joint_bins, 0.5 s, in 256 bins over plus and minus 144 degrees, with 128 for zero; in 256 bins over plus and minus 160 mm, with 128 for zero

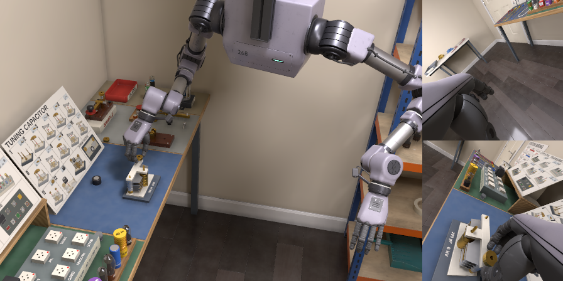R joints -40 24 127 -1 -53 32, 282 -361 105, 0 -1 -100, 98 -19 0, 29, tips 15 25 124, 22 69 125, 5 69 125, -11 40 64, -27 38 58. L joints -46 62 117 13 -31 51, 328 450 126, 0 0 -100, -100 0 0, 96, tips 15 12 123, 26 -105 124, 5 -106 125, -16 -106 122, -40 -102 103. Torso joints 555. Base. Camera 1492 469 1158, -76 -34 -56, -43 90 4

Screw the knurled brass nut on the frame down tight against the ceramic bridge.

127 156 125 180 140 75 78 128 128 128 128 128 128 128 128 128 128 128 128 128 128 128 128 128 128 128 128 129 255 128 128 128 128 128 128 128 128 128 128 128 128 128 128 128 128 128 128 128
